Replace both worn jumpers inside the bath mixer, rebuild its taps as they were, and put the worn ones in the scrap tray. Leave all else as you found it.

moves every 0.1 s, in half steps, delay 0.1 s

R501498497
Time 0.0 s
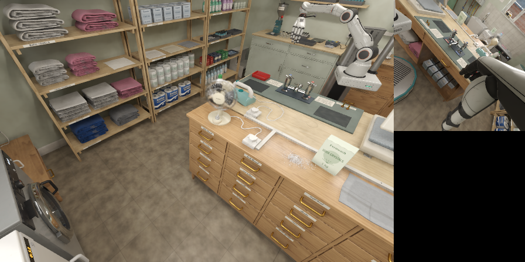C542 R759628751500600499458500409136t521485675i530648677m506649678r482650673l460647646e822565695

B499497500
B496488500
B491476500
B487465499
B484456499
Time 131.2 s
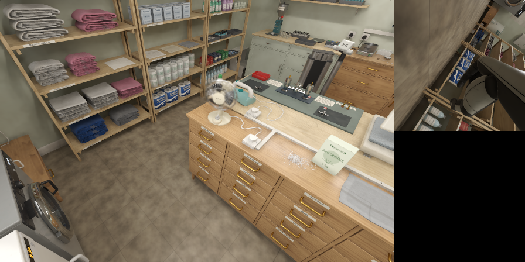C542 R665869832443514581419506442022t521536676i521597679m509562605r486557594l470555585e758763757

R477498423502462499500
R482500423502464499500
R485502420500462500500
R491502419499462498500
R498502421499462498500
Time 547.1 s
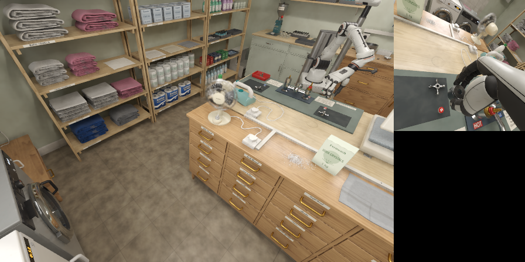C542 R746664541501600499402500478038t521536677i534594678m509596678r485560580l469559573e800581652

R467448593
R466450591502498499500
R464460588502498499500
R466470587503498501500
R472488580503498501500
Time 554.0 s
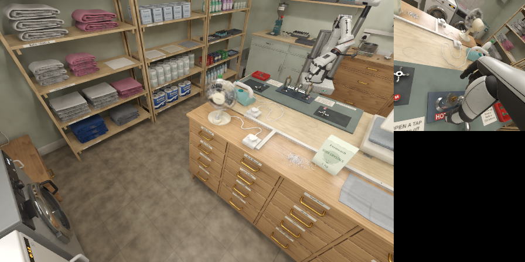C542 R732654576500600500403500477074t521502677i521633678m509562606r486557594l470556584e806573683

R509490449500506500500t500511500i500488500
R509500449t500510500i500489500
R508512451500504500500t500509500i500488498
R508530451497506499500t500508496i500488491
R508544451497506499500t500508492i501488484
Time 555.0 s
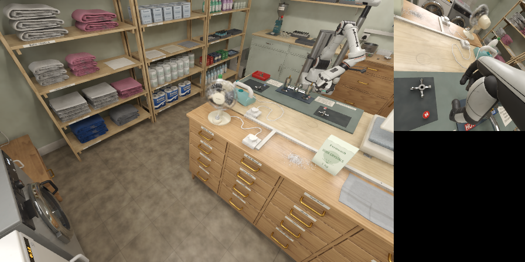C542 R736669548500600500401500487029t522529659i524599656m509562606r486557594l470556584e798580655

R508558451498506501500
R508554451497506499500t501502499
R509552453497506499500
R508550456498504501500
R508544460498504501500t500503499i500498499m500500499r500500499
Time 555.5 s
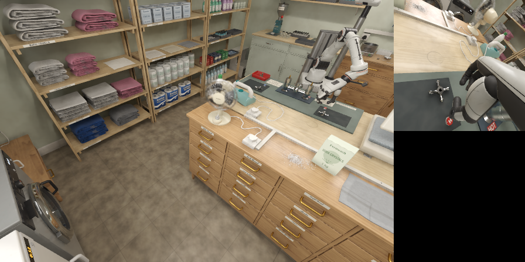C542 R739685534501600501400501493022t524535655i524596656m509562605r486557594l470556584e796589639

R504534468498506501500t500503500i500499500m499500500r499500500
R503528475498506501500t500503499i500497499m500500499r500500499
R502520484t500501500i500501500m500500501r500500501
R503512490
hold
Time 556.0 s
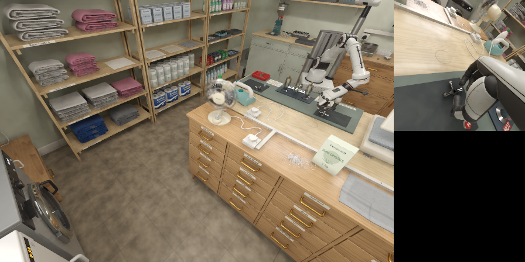C542 R740694526500600500400500497018t524538654i524594656m509562605r486557594l470556584e795597629

R500500500
hold
R499498503500502500500
hold
hold
R498512501t501503500i500497500
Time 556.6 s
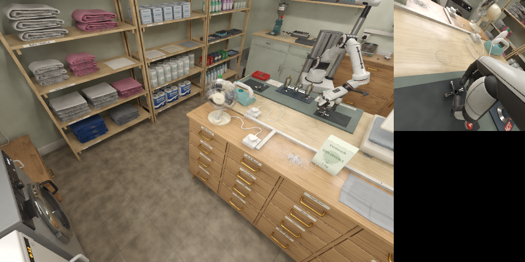C542 R740694525500600500400500498019t524538654i524596656m509562606r486557594l470556584e795597628

R496524500t501504500i501496500
R496530500499502498500i500496500
R498524501t500503500i500496500
R499514503i500496500
Rt500502500i501495500
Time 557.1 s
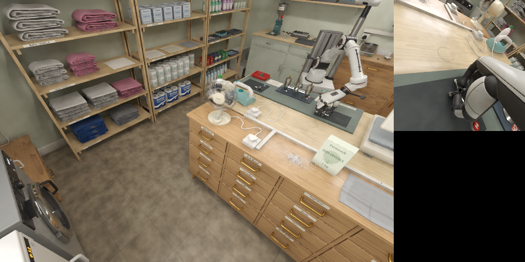C542 R739701525501600500400501499013t524542654i525591656m509562606r486557594l470556584e794600626

R501498502t500502500
Rt500503500i500495500
Rt500503500i500499500
Rt500500499r500500499
Rt501503498i501496498m500500497r500501496l500500498
Rt501506497i501492496m500499495r500500496l501500496
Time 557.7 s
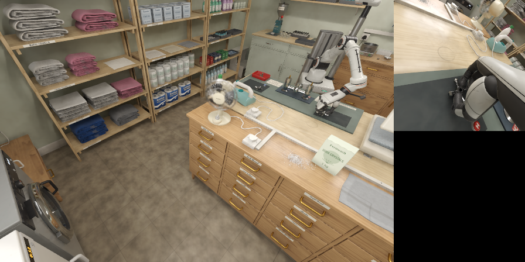C542 R740701525501600500400501499009t524544654i525587656m509562606r486557594l470556584e794600626

R499496503t501508497r500500496
R500484504t500509497i501492497m500500495r500500496l501501496
R499468507m500500495r500500496l501501496
R497450519r500501496
R497438536m500500496r500501496l500501497
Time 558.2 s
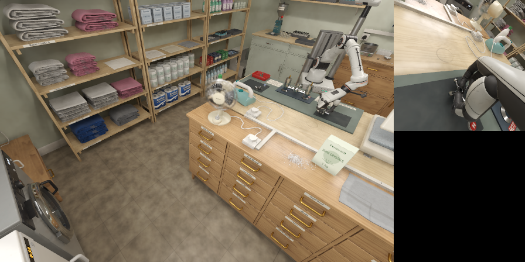C542 R739696526501600500400501499006t524546654i525585656m509561597r486557587l470557578e794598627

R495428556m500500496r500501496l500501497
R492426570501500502500
R491426579m500501496r499501496l500501497
R492428581502498499500
R491430584
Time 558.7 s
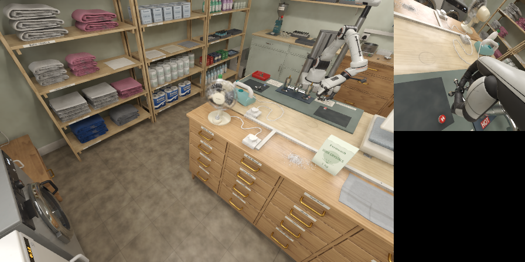C542 R738677543500600499400500498006t524546654i525586656m509562592r486558581l470558574e796586644

R490430586m500502498r500502499l500501499
R490432586
R491438585
R493460583
R490480582
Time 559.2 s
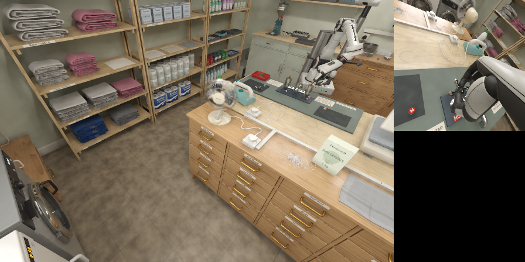C542 R736660565500600499400500498008t524546654i525586656m509564589r486560580l469560572e801576666

R490500577
R492510570
R495512556
R497506536
R499502518
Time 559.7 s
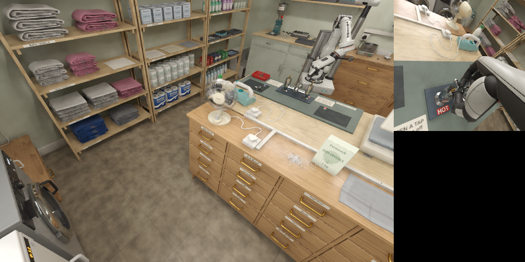C542 R734661583500600499400500498008t524546654i525586656m509564589r486560580l469560572e805573682

hold
hold
hold
R500498500
R497498497
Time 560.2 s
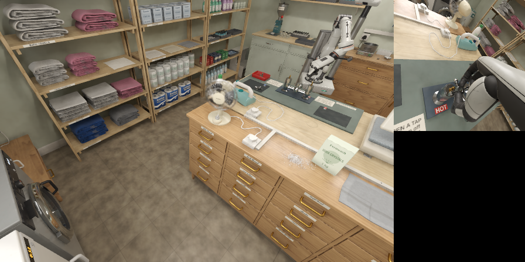C542 R733661584500600500400500498008t524546654i525586656m509564589r486560580l469560572e806573684

R495500493
R495500493
R495500493
R495500493
R495500493
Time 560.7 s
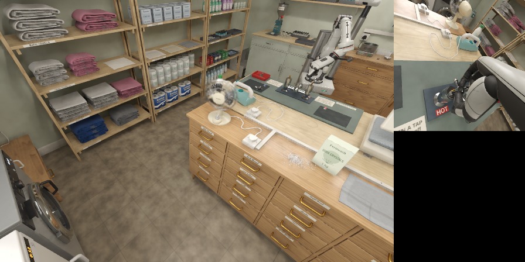C542 R732661582500600500400500498008t524546654i525586656m509564589r486560580l469560572e805573682

R495498493
R496500495
R499506498
R500508500498498501500
R501508502
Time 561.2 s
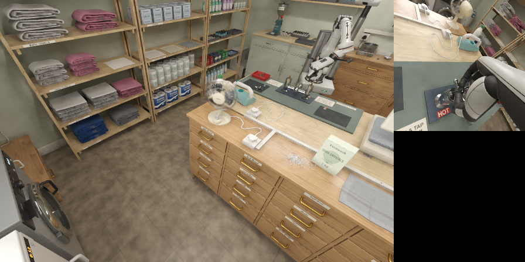C542 R731663581500600500400500498008t524546654i525586656m509564589r486560580l469560572e804574679

R499508503
R499510503
R501510502
R501508502t502507498i502491496r499501499
R501508502
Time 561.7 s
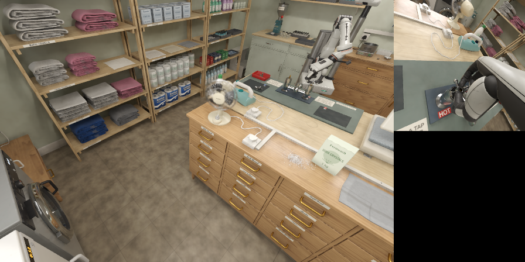C542 R731665581500600499400500497008t524546654i525586656m509564589r486560580l469560572e804574679

R501508502
R500510500
R500510500
R501498502
hold
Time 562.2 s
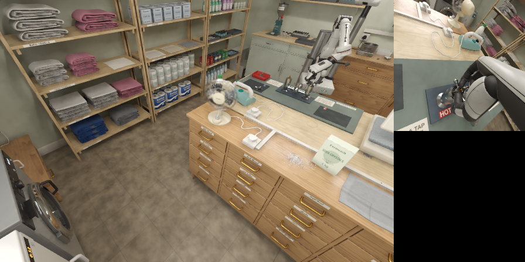C542 R731668581500600499400500497008t525546654i526585656m509564589r485561579l469560572e804574679

R500494500
hold
hold
hold
hold
R502500499
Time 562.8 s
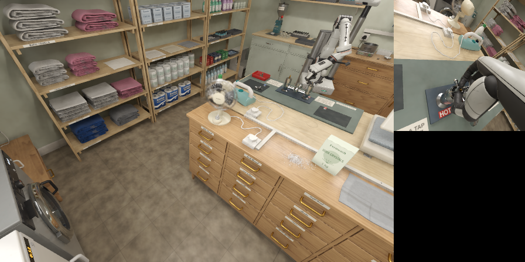C542 R731667581500600499400500497008t525545654i526585656m509564589r485561579l469560572e804574679

R500502500
R500506500
R501508502
R503506501
hold
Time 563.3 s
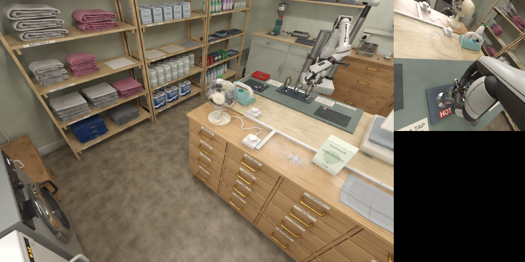C542 R731669581500600499400500497008t525545654i526585656m509564589r485561579l469560572e804574679

R500500500
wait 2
Rt501505499i501495498
R500500500502500499500t500501500i500499500
Rt500499500i500501500
Rt500498500i500501500
R501498502t500498500i500502500
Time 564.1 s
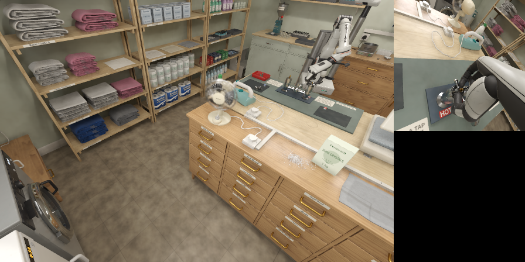C542 R731669581500600500400500497010t524544655i526587656m509564589r485561579l469560572e804574678

R501494502t501497500i500502500
R501486502t500493500i499509500m500499505r500499502l501498503
R501476502i498509500m500499508r500499505l500498504
R502458499t499496500m500499508r501495507l501497508
R504446494i499502500m500500509r500498508l501499504
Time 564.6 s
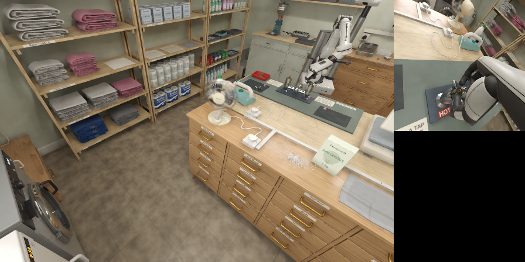C542 R731665581500600500400500497021t524537654i524596657m509563595r485559583l469558575e804574679

R516454476m500499508r500500506l501500503
R528476458r500501505l500500502
R541502440m500499503r500500503
R550520426500500500500r500500503l500500502
R550544426m500500501r500500502l501500502
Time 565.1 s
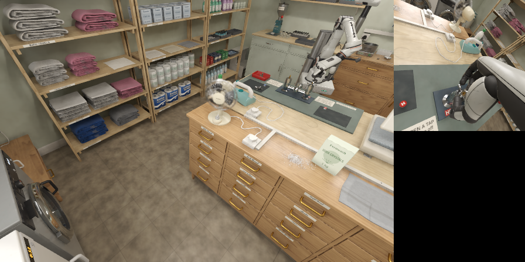C542 R738658570500600500400500497021t524537654i524597657m509561605r486557592l469557581e803574675

R546560432r500500502l501500502
R538572444
R532578452l500499501
R530584458l500499501
R527584461l501499501
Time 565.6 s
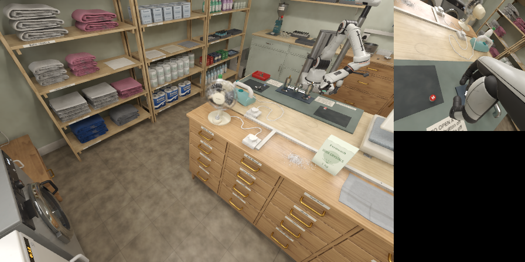C542 R750677553500600501400500497021t524537654i524597657m509562605r486557594l469556583e802579657

R521572468
R519560473l501500501
R512542482
R507526491
R505512496
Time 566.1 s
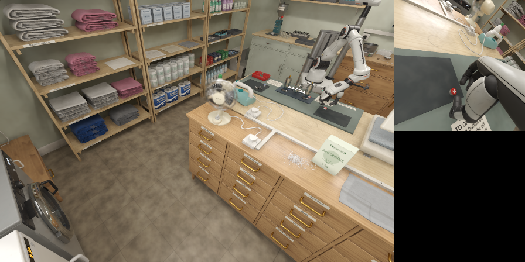C542 R755694545500600501400500497021t524537654i524597657m509562605r486557594l470556585e802585644

hold
hold
hold
hold
R494504502t500503500i500497500
R491510499t501505500i501495500
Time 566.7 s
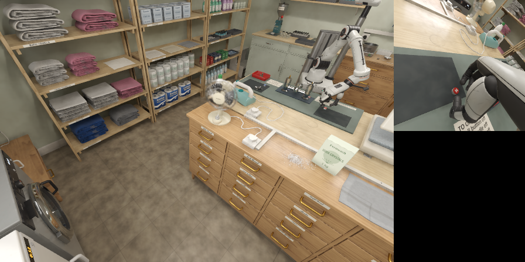C542 R755695544500600500400500497021t524537654i524597657m509562605r486557594l470556585e802585643

R491518499i501495500
R496522502t500503500i500495500
R499518503i501495500
R499512503t500502500i501495500
R499506503t500502500i501495500
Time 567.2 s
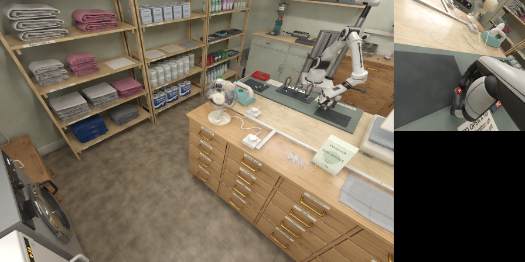C542 R754700544500600500400500497012t524542655i525589657m509562605r486557594l470556585e801587641

Rt500503500i500495500
Rt500504500i500495500
Rt500504500i500495500
Rt500500499i500499499
Rt500502498i500497498m500500498r500500498l500500498
Rt501504497i501495497m500499495r500500496l501500496
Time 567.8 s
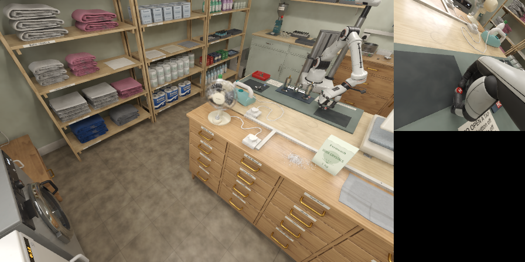C542 R754700544500600500400500497006t524545655i525584657m509562605r486557594l470556585e801587641

R501500502t501505498r500500496
R501496502500502500500t501506498i501495498m500500495r500500496l501501496
R501484502500504500500t500506499m500500495r500500496l501501496
R500468504500506500500r500500496
R494448511500510500500i501495498m500500496r500501496l500501497
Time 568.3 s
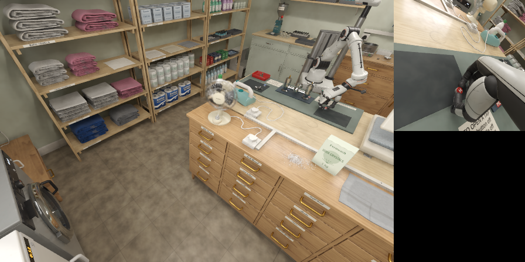C542 R754700544500600500400500499005t525546654i526583656m509561598r486557588l470557579e801587640

R489430520500514500500m500500496r500501496l500501497
R480416532500514500500
R475410545500514500500m500501496r499501496l500501497
R468408554500514500500
R466412559502514499500
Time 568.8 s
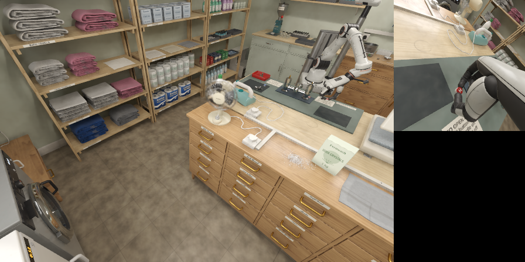C542 R750681550500600499401500510005t524546654i526583656m509561592r486558583l470558575e801582649

R462416565502516499500m500502498r500502498l500501499
R461424568502516499500
R461448568502514499500
R461472568503514501500r499502499
R459494570503516501500
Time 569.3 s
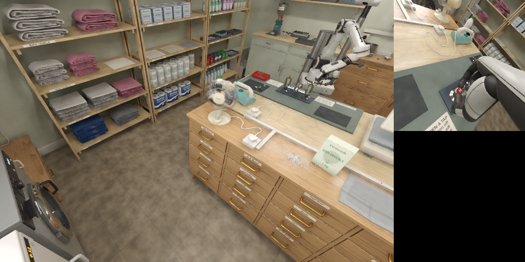C542 R741660567501600499403501524006t524546654i526583656m509564589r486560580l469559573e801577663

R462506565501516502500
R471508551501512502500
R481504533503508501500
R490502517
hold
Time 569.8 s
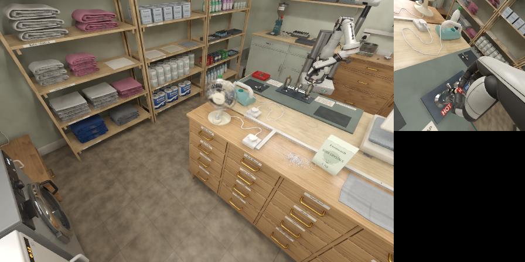C542 R732661582500600499406500535006t524546654i526583656m509564589r485561580l469560572e801575670

R501500502
hold
hold
hold
Rt501509496i501491497m500500501r500500501
R498500501t502514494i502487494
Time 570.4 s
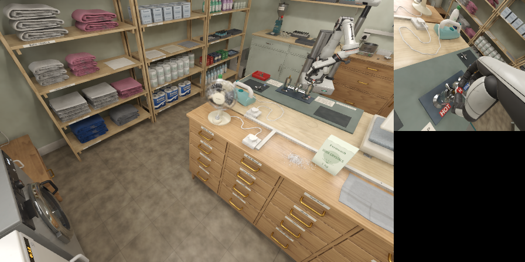C542 R732661582500600500406500535006t524546654i526583656m509564589r485561580l469560572e801575670

R497500499t502515494i502487494
R497500499t502516494i502486494r500500499
R498502501t502515494m500500499
R500506500i503486493
R501506502i503485492
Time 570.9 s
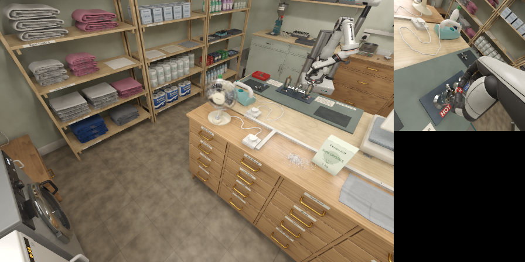C542 R731661582500600500406500535005t525547654i525583657m509564590r486561580l469559573e801575669

R501504502
R501504502
R501504502
R499504503
R499504503
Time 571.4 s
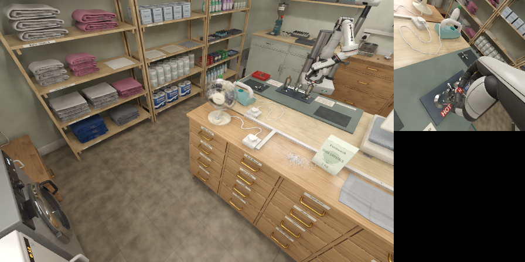C542 R731663582500600500406500535005t525547654i526582657m509564589r486561580l469559572e801575669

R501504502
R501506502
R501506502
R501508502
R501510502
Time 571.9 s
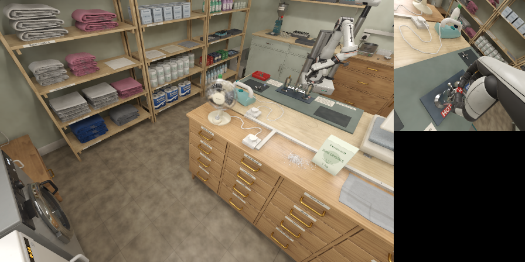C542 R731665582500600500406500535005t525547654i526582656m509564589r486561580l469559572e800575669

R501512502
R501514502
R501516502
R501518502
hold
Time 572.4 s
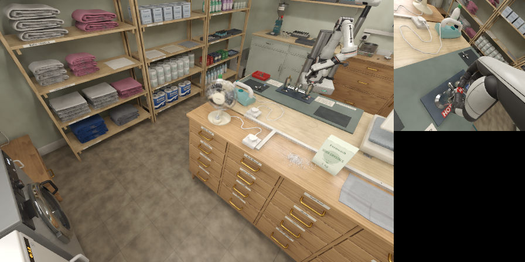C542 R731665582499600500406499535005t525547653i526582655m509564589r486561580l469559572e800575669

R500500500500500500500
R501500502
hold
hold
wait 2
R501498502500500500500
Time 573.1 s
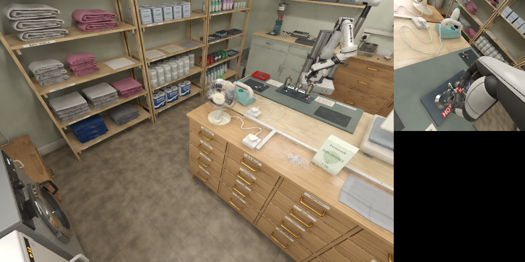C542 R731665582499600499406499535005t525547654i526582656m509564589r486561580l469559572e801575669

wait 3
Rt501514494i503486493
R499502503501500497500t500507498i501493497
R499504503502500495500t500499500i500499500
Ri499501500
R501502502t500499500i500502500
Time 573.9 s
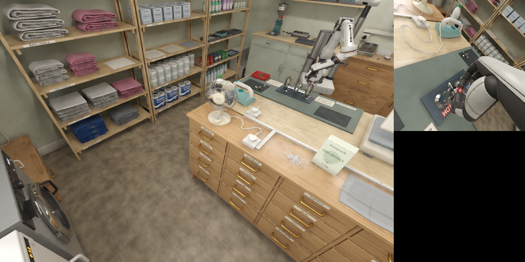C542 R731665582501600500406501535006t525546654i526583656m509564589r486561580l469559572e800576669

R501500502t500498500i500502500
R501496502t500497500i500503500
R499486503t499490500i498511500m500498507r501498505l499500503
R497472503t499493500m500497510l500497507
R488460507500498500500t500497501m500499512r501496506l500498505
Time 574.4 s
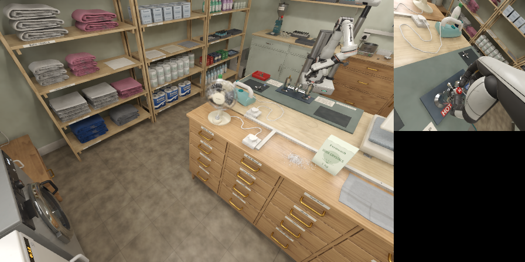C542 R731663582501600500406501535017t524539654i524591657m509562593r486560582l468559574e800576669

R473458513500496500500i500502500m500500509r499498507l502497507
R445468524500492500500t500501500m499501506r499499506l502499505
R424482535500490500500r499500506l502498504
R407496542500490500500m500500502r500500503l500500503
R405504543501490502500m500500501r500500503l500500502
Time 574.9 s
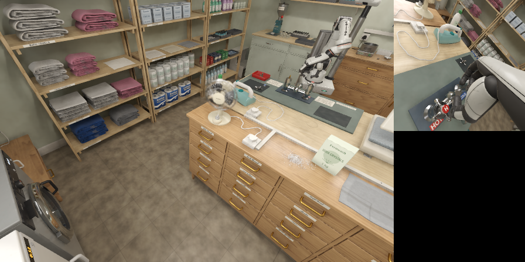C542 R718656588502600501404502529020t524538654i524596657m508562604r486557592l470555583e800575672

R401510544501490502500
R405514543499490503500
R405522543499490503500
R407530542499492503500
R406538540500492504500
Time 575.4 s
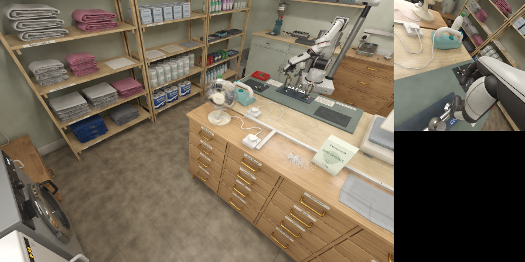C542 R691660599503600501402503519020t524538654i524596657m509562605r486557594l470556585e794576672

R412544538500490504500
R414552539499490503500
R418556537497490503500
R419562535500490504500
R421562534500490504500
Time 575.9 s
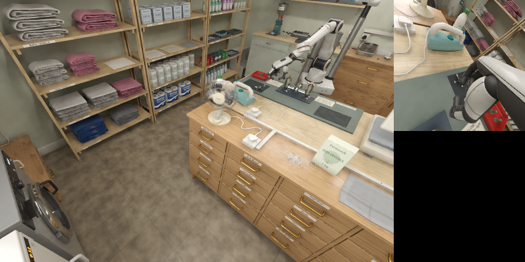C542 R667674610503600501401502510020t524538654i524596657m509562605r486557594l470556585e782579669

R423562533499490503500
R424560535499492503500
R435554531500492504500
R445544524498490505500
R462530518497492503500
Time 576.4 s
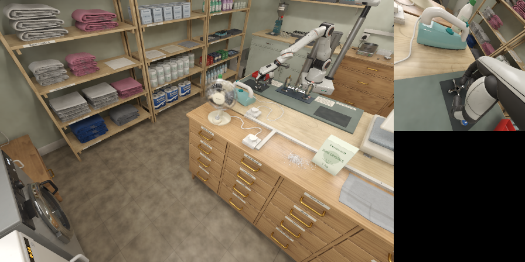C542 R647690618502600502400502500020t524538654i524596657m509562605r486557594l470556585e766586666

R475520512499496503500
R489510505
hold
R503496501
hold
